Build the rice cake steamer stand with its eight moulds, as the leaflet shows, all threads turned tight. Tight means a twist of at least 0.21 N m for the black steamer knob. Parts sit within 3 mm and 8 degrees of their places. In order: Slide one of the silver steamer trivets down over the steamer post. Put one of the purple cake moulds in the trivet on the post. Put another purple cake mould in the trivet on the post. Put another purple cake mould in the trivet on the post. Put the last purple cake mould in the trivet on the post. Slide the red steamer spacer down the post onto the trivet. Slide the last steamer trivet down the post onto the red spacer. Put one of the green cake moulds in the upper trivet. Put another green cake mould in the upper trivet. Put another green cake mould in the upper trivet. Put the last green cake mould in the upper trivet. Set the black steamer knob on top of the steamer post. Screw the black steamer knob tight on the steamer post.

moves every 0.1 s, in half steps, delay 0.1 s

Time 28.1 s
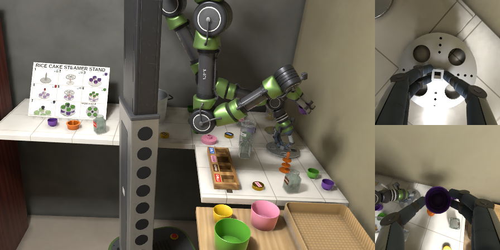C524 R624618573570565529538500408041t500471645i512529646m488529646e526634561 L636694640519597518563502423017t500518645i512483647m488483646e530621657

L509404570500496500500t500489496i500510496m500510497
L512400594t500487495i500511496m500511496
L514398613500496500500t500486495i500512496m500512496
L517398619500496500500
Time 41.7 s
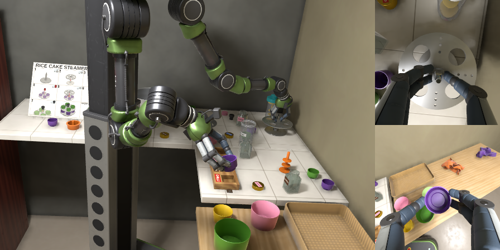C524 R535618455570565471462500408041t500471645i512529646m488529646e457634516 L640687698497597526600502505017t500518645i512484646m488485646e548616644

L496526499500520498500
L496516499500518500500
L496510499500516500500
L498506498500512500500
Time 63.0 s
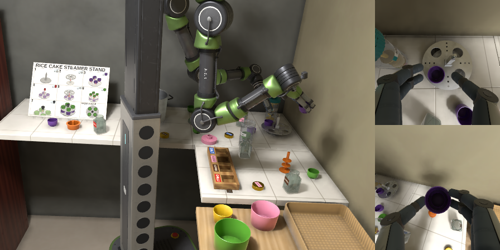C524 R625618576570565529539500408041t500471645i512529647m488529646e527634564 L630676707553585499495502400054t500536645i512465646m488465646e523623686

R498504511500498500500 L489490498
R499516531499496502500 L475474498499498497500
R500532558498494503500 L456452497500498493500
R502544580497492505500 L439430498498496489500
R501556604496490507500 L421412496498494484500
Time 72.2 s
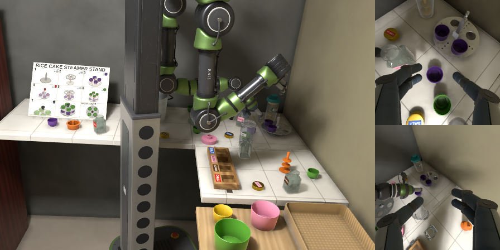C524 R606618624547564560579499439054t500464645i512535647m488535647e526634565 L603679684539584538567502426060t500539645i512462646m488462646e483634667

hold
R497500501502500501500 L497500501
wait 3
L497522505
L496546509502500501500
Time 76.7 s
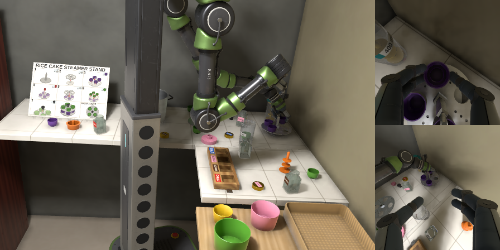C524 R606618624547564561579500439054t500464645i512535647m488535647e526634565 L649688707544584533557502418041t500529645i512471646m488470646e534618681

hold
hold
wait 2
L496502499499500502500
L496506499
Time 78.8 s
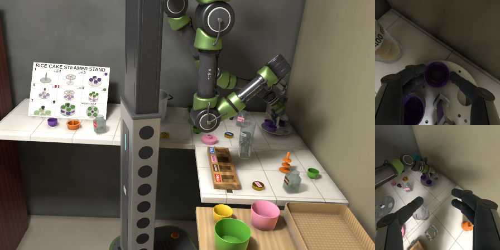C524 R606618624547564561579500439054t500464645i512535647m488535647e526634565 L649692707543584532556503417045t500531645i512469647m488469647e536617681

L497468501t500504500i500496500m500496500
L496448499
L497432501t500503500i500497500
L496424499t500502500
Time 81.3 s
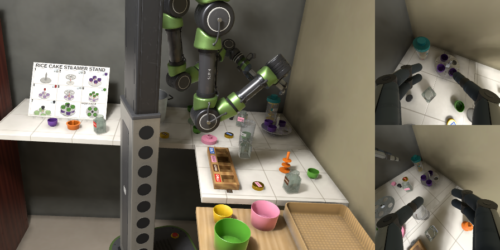C524 R606618624547564561579500439054t500464645i512535647m488535647e526634565 L599632711570571511524492403060t500539645i512462647m488462646e495633675

L391424461515522488500
L406436464514520490500
L428450471510516492500
L446464476509512494500
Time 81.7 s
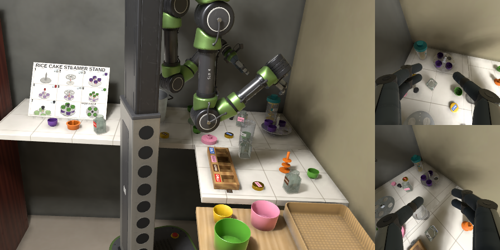C524 R606618624547564561579500439054t500464645i512535647m488535647e526634565 L583620706575566509513498401060t500539645i512462647m488462646e488634670

L467478485
hold
L492494497500502500500
L497498498
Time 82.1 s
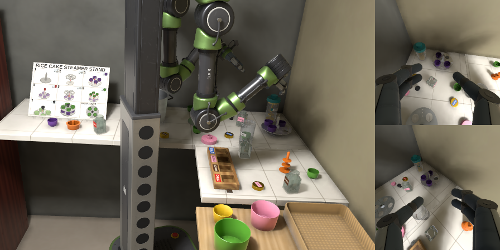C524 R606618624547564561579500439054t500464645i512535647m488535647e526634565 L579618704576564508510500400060t500539645i512462647m488462646e486634669

hold
hold
B500500502
B498501506
B495501512
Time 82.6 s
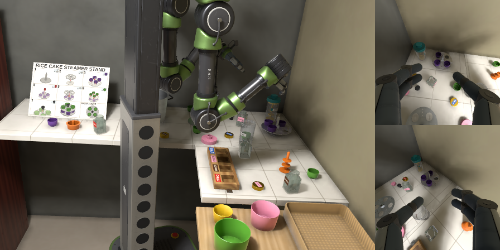C524 R606618625546564561580500439054t500464645i512535647m488535647e526634565 L578618704576565508510500401060t500539645i512462647m488462646e485634669

B492502519
B490503526
B487504533
B485504540
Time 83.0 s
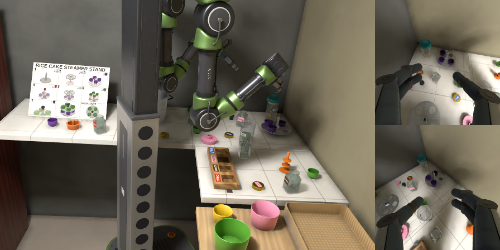C524 R600618633542564564584500445054t500464645i512535647m488535647e525634567 L567618710575565513517500401060t500539645i512462647m488462646e477634668

B482504546
B480505551
B478505556
B476506562
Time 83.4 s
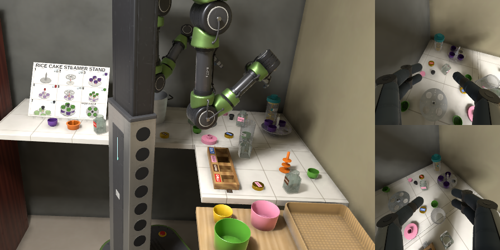C524 R587618648532564569591500458054t500464645i512535647m488535647e522634572 L543618720573565524531500405060t500539645i512462647m488462646e460634665

B474506567
B472507571
B471506575
B470507578
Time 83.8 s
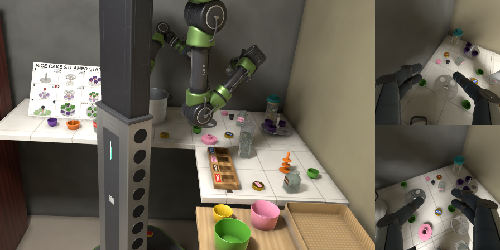C524 R565618666518564575597500477054t500464645i512535647m488535647e518634578 L508618727566565538550500413060t500539645i512462647m488462646e438634656

B469507581
B467507584
B466507586
B466507587
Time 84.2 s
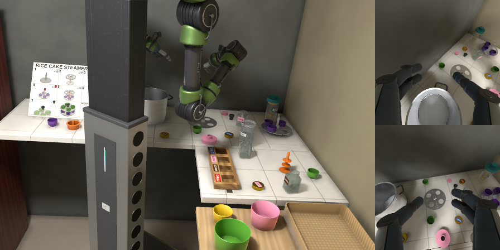C524 R536618681499564577600500501054t500464645i512535647m488535647e510634584 L465618726555565553569500428060t500539645i512462647m488462646e414634641

B466507588
B466507589
B466508589
B466508588
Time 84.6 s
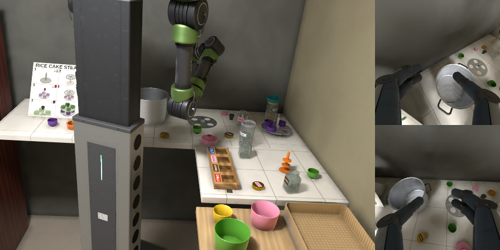C524 R501618688480564574596500527054t500464645i512535647m488535647e502634588 L421618714540565565585500448060t500539645i512462647m488462646e394634618

B466507586
B467507584
B468507582
B469507580
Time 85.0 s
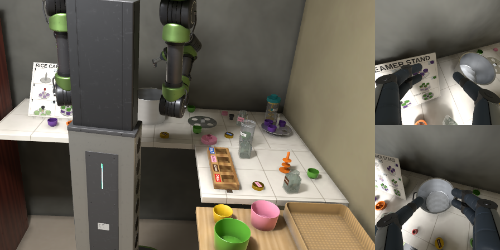C524 R468618686462564567587500549054t500464645i512535647m488535647e492634590 L384618692523564573595500470060t500539645i512462647m488462646e380634593

L502498498 B470506576
B472506572
B474506568
B476506564
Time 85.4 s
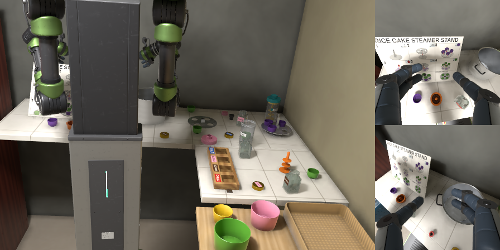C524 R440618678449564557574500567054t500464645i512535647m488535647e484634589 L356618666507564576600500491060t500539645i512462647m488462646e374634569

B478506558
B480505553
B482505547
B484504541
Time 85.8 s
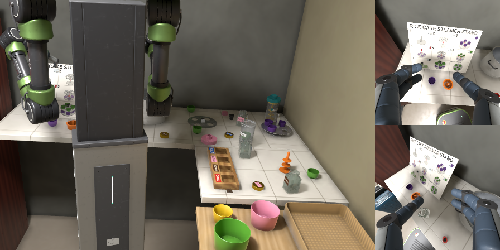C524 R420618669441564548563500578054t500464645i512535647m488535647e478634588 L340618644495564576600500507060t500539645i512462647m488462646e373634550

B486504535
B489503529
B492502522
B494501514
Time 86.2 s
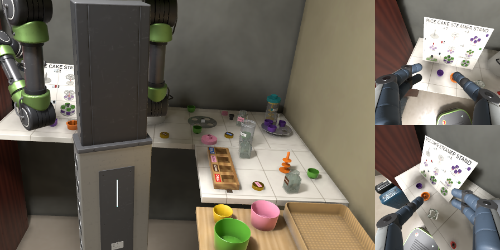C524 R410618662437564543556500583054t500464645i512535647m488535647e475634587 L333618630488564576599500516060t500539645i512462647m488462646e373634540

B497501508
hold
hold
hold
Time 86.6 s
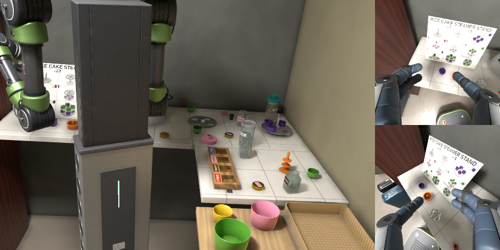C524 R409618661436564542555500584054t500464645i512535647m488535647e474634587 L332618628487565575599500517060t500539645i512462647m488462646e374634538

hold
hold
hold
hold
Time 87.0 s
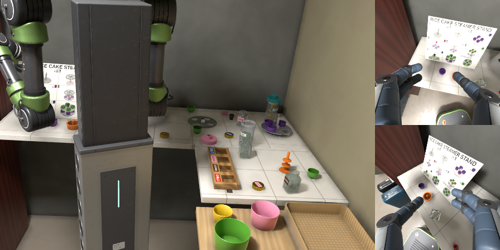C524 R409618661436564542555500584054t500464645i512535647m488535647e474634586 L332618628487565575599500517060t500539645i512462647m488462646e374634538

hold
hold
R483514499498498499500t500497500i500503500m500503500
R462530500498498496500
R435550502496496492500
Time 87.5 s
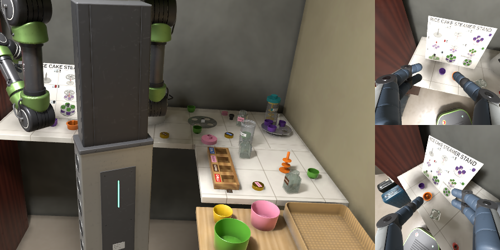C524 R408619661436565542554500584056t500463645i512536647m488536647e474634587 L332618628487565575599500517060t500539645i512462647m488462646e374634538

R416564503495496491500
R395578504493494489500
R382590504494494488500
R371598506494494488500
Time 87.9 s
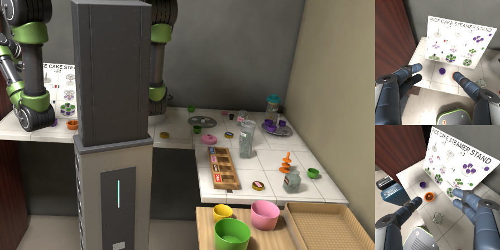C524 R394629662438569538552500585059t500461645i512538647m488538647e472634590 L332618628487565575599500517060t500539645i512462647m488462646e374634538

R367602505494492485500
R364604505493492487500
R362604504494492485500
R361604505493494487500
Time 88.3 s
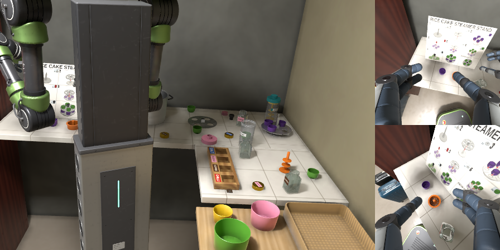C524 R373646664443575533549499587059t500461645i512538647m488538647e464632598 L332618628487565575599500517060t500539645i512462647m488462646e374634538

R363604507494494485500
R368600506493494487500
R378594503494492488500
R398586504496494489500
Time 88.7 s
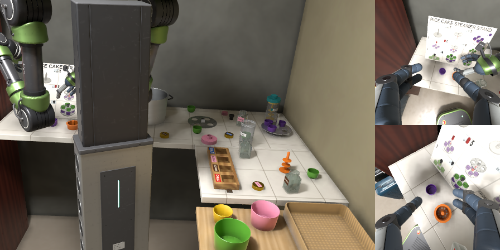C524 R351663665448581528546499589059t500461645i512538647m488538647e450627607 L331618628487565575599500517060t500539645i512462647m488462646e374634538

R422580502496496492500
R450568502
R476556501
R493536499
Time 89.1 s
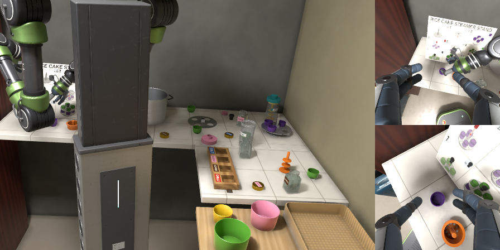C524 R339675665451584525544498590059t500461645i512538647m488538647e441623613 L331618628487565575599500517060t500539645i512462647m488462646e374634538

R501520498500500500500
hold
hold
hold
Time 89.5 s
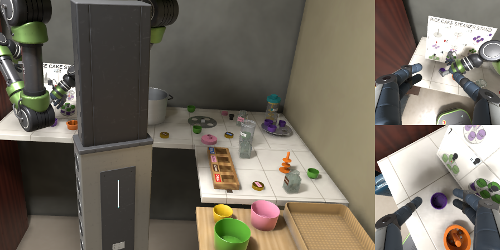C524 R338679665452584525544498590059t500461645i512538647m488538647e440622613 L331618628487565575599500517060t500539645i512462647m488462646e374634538

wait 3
R503496500
hold
hold
R503498500
hold
hold
R504522498
R506546499
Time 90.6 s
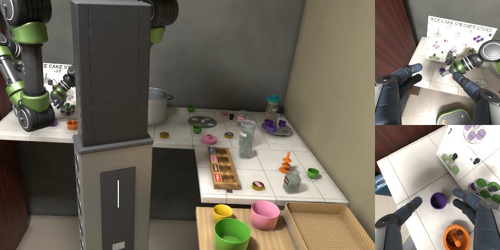C524 R338679665452584525544498590059t500461645i512538647m488538647e440622613 L331618628487565575599500517060t500539645i512462647m488462646e374634538

R506570499
R504580501
R503576500
R503562500
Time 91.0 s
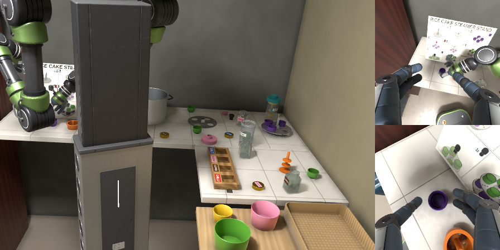C524 R339690666452584525544498590059t500461645i512538647m488538647e438621615 L331618628487565575599500517060t500539645i512462647m488462646e374634538

R503540500
hold
hold
hold
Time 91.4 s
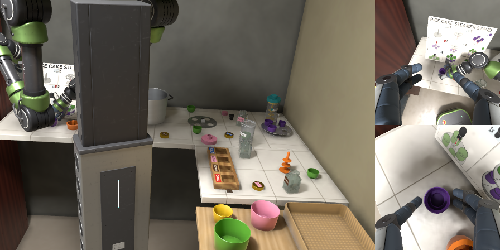C524 R339697666452584525544498590059t500461645i512538647m488538647e437620616 L331618628487565575599500517060t500539645i512462647m488462646e374634538

hold
R502498497t500504500i500496500m500496500
R501496496t500511500i500489500m500489500
Rt500503500i500497500m500497500
R501498496500498500500t500502500i500498500m500498500
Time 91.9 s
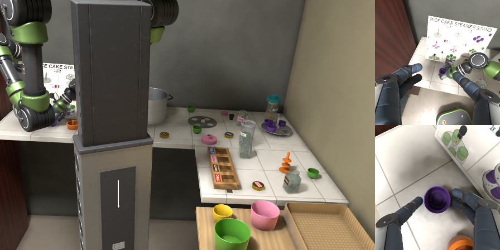C524 R339697665452584525544498590048t500467645i512532647m488532647e437620616 L331618628487565575599500517060t500539645i512462647m488462646e374634538

R502498497t500501500i500499500m500499500
Rt500506499i500495499m500495499
Rt500503500i500497500m500497500
R503494500t500501500i500499500m500499500
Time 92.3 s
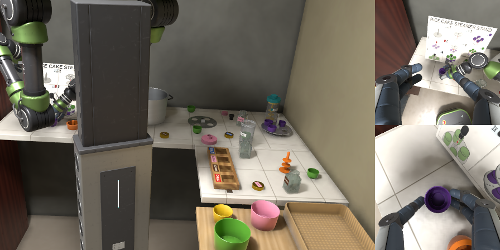C524 R339697665451584525543498590045t500469645i512531646m488530646e437620616 L331618628487565575599500517060t500539645i512462647m488462646e374634538

R506474499500502500500t500504499i500496499m500497499
R512450501500504500500t500509498i500493499m500493499
R535430510500512500500t500511497i500492498m500492498
R566420519500520500500t500510498
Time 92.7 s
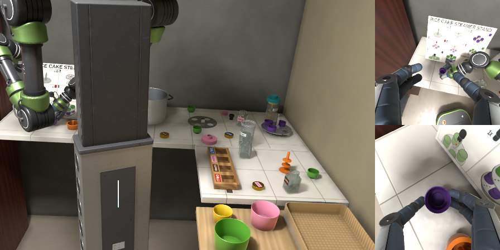C524 R339692665452584525544498590043t500470645i512530646m488529646e440622614 L331618628487565575599500517060t500539645i512462647m488462646e374634538

R599418532500532500500t500510498i500491498m500491498
R626418540500540500500
R642420546500546500500
R650420549500548500500
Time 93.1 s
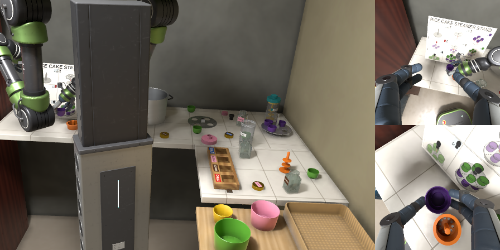C524 R354680671457584533558498581041t500471645i512529646m488529646e453629606 L331618628487565575599500517060t500539645i512462647m488462646e374634538

R651420550500550500500
R653420551501550498500
R653422551501552498500
R653422551501552498500
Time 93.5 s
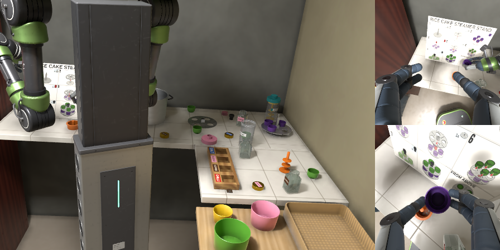C524 R378667679467584543578499563041t500471645i512529646m488529646e465632598 L332618628487565575599500517060t500539645i512462647m488462646e374634538

R653422551501552498500
R653420551501550498500
R653420551500550500500
R653420551500550500500
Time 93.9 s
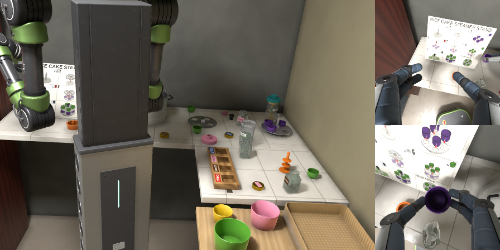C524 R402655687480584550592498539041t500471645i512529646m488529646e470633594 L332618628487565575599500517060t500539645i512462647m488462646e374634538

R652422553501552498500
R652424553501552498500
R655432555501552498500
R659442556501552498500
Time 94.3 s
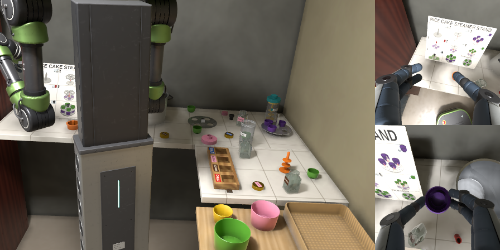C524 R426642696494584554599499513041t500471645i512529646m488529646e472633595 L332618628487565575599500517060t500539645i512462647m488462646e374634538

R664464557501554498500
R665488558501556498500
R668510558501556498500
R667524560501556498500
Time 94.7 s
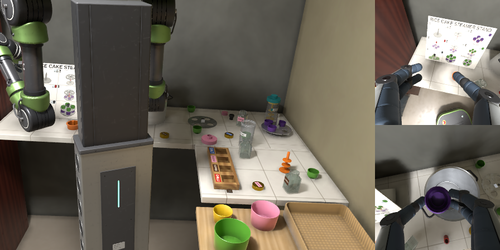C524 R452637705510584553599499484041t500471645i512529646m488529646e474633598 L332618628487565575599500517060t500539645i512462647m488462646e374634538

R667530560501556498500
R665534558501556498500
R665536558501554498500
R665536558501554498500
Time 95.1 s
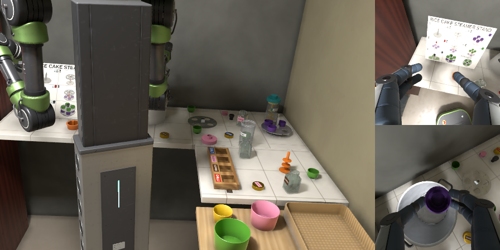C524 R479642714526584548589498455041t500471645i512529646m488529646e476632603 L332618628487565575599500517060t500539645i512462647m488462646e374634538

R667536560501554498500
R667536560500556500500
R667536560498556499500
R664536560500554497500
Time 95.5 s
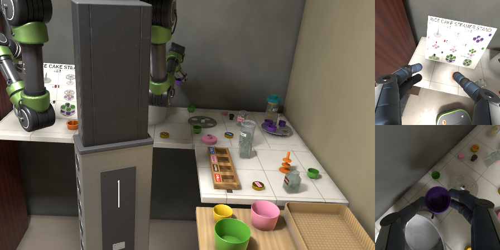C524 R505648723538584538572498431041t500471645i512529646m488529646e481630612 L332618628487565575599500517060t500539645i512462647m488462646e374634538

R660534559501552498500
R650532554501550498500
R635526548501544498500
R615522542501538498500
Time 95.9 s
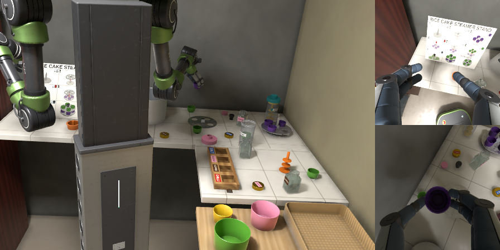C524 R530653732547584525549498413041t500471645i512529646m488529646e488624624 L332618628487565575599500517060t500539645i512462647m488462646e374634538

R589518532501528498500
R567512525501522498500
R540506514
hold
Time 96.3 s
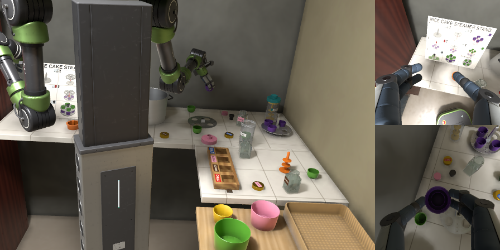C524 R545656738551584517535498406041t500471645i512529646m488529646e493620631 L332618628487565575599500517060t500539645i512462647m488462646e374634538

hold
hold
R500498497
hold
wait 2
